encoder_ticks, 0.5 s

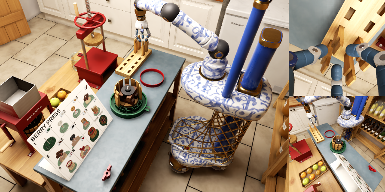R joints -16 54 -50 76 38 73 -34, 585 -123 175, -9 -1 -100, 100 -4 -9, 31, tips 0 -24 146, 20 12 147, -21 12 147. Torso joints 579. Base. Camera -34 1184 1164, 28 -61 -74, -90 -43 1
1870,2667,1474,2908,2486,2876,1658,31,0,-24,146,20,12,147,-21,12,147,579,0,0,2048

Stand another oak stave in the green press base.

1875,2683,1486,2915,2494,2849,1654,25,0,-20,146,16,9,147,-17,9,147,579,0,0,2048
